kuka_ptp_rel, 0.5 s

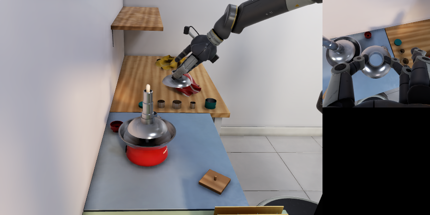R joints -45 43 -78 115 78 45 12, 684 -166 272, 62 -18 -76, -27 -96 1, 37, tips 0 -32 175, 30 102 174, 0 28 177, -30 95 176. Torso joints 731. Base. Camera 782 826 628, -3 -89 -46, -100 2 4

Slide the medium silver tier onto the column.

PTP_REL {A1 -7.37, A2 3.66, A3 -5.66, A4 -11.05, A5 -14.37, A6 6.36, A7 18.76}
GRIP(22.7)
SET_index({index_x 0.0, index_y -5.4, index_z 2.8})
